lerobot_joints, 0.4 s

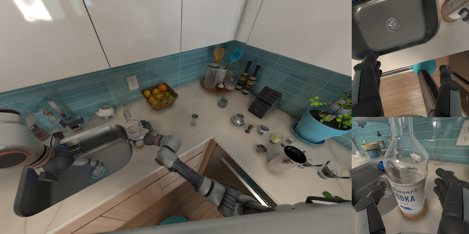R joints 13 0 -51 99 17 -29 84, 553 176 122, 54 82 -20, 83 -55 0, 107, tips 0 -63 145, 23 62 147, 0 62 147, -23 62 147. L joints 96 86 -99 140 -100 83 -28, 334 347 212, 17 2 -99, 12 -99 0, 126, tips 0 76 145, 23 -74 147, 0 -74 147, -23 -74 147. Torso joints 859. Base. Camera 130 -6 675, 68 -6 -73, -9 -100 0
{"right_j1.pos": 13.3, "right_j2.pos": -0.2, "right_j3.pos": -50.9, "right_j4.pos": 99.2, "right_j5.pos": 16.8, "right_j6.pos": -29.0, "right_j7.pos": 84.4, "right_grip.pos": 85, "right_thumb_x.pos": 0.0, "right_thumb_y.pos": -63.4, "right_thumb_z.pos": 145.1, "right_index_x.pos": 23.0, "right_index_y.pos": 62.2, "right_index_z.pos": 147.0, "right_middle_x.pos": 0.0, "right_middle_y.pos": 61.8, "right_middle_z.pos": 146.6, "right_ring_x.pos": -23.0, "right_ring_y.pos": 62.0, "right_ring_z.pos": 147.0, "left_j1.pos": 96.1, "left_j2.pos": 85.7, "left_j3.pos": -98.7, "left_j4.pos": 140.2, "left_j5.pos": -100.3, "left_j6.pos": 83.1, "left_j7.pos": -28.1, "left_grip.pos": 100, "left_thumb_x.pos": 0.0, "left_thumb_y.pos": 75.8, "left_thumb_z.pos": 145.0, "left_index_x.pos": 23.0, "left_index_y.pos": -74.0, "left_index_z.pos": 147.0, "left_middle_x.pos": 0.0, "left_middle_y.pos": -74.3, "left_middle_z.pos": 146.9, "left_ring_x.pos": -23.0, "left_ring_y.pos": -74.1, "left_ring_z.pos": 146.9, "t1.pos": 859.3, "forward.pos": 0.0, "left.pos": 0.0, "turn_left.pos": 0.0}

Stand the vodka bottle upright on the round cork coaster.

{"right_j1.pos": 9.1, "right_j2.pos": 6.6, "right_j3.pos": -49.8, "right_j4.pos": 112.4, "right_j5.pos": 16.6, "right_j6.pos": -34.3, "right_j7.pos": 86.1, "right_grip.pos": 100, "right_thumb_x.pos": 0.0, "right_thumb_y.pos": -76.0, "right_thumb_z.pos": 145.1, "right_index_x.pos": 23.0, "right_index_y.pos": 73.8, "right_index_z.pos": 146.5, "right_middle_x.pos": 0.0, "right_middle_y.pos": 73.6, "right_middle_z.pos": 146.6, "right_ring_x.pos": -23.0, "right_ring_y.pos": 73.5, "right_ring_z.pos": 146.9, "left_j1.pos": 96.1, "left_j2.pos": 85.7, "left_j3.pos": -98.7, "left_j4.pos": 140.2, "left_j5.pos": -100.3, "left_j6.pos": 83.1, "left_j7.pos": -28.1, "left_grip.pos": 100, "left_thumb_x.pos": 0.0, "left_thumb_y.pos": 75.6, "left_thumb_z.pos": 144.6, "left_index_x.pos": 23.0, "left_index_y.pos": -74.0, "left_index_z.pos": 147.0, "left_middle_x.pos": 0.0, "left_middle_y.pos": -74.2, "left_middle_z.pos": 147.0, "left_ring_x.pos": -23.0, "left_ring_y.pos": -74.0, "left_ring_z.pos": 146.9, "t1.pos": 859.3, "forward.pos": 0.0, "left.pos": 0.1, "turn_left.pos": 0.0}
